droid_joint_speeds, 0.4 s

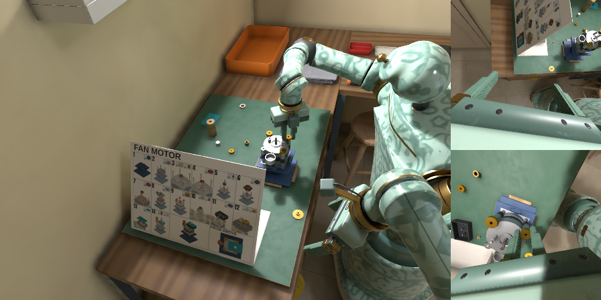R joints 117 27 -81 109 -118 124 114, 452 -80 991, 0 0 -100, -95 -30 0, 19. L joints 140 83 -75 122 -108 124 -26, 401 340 1135, 43 -26 -86, -50 -87 1, 110. Torso joints 202. Base. Camera 506 686 1728, 15 -68 -72, -99 -10 -11

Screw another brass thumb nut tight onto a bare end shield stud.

[0.00, 0.00, 0.00, 0.00, 0.00, 0.00, 0.01, 0.71, 0.00, 0.00, 0.00, 0.00, 0.00, 0.00, 0.00, 0.00, 0.000, 0.000, 0.000, 0.000]
